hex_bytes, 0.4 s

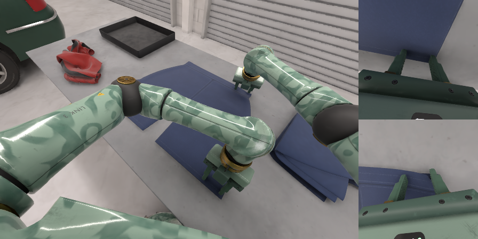R 301 453 504, 18 92 35, 89 -1 -45, 50. L 105 455 91, -21 95 -23, 74 0 -67, 50. Base. Head 12 54. Camera 1271, 0 81 58, 100 0 0

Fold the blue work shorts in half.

8008018008168038049798017FE7FB8068057FD985800800800800800
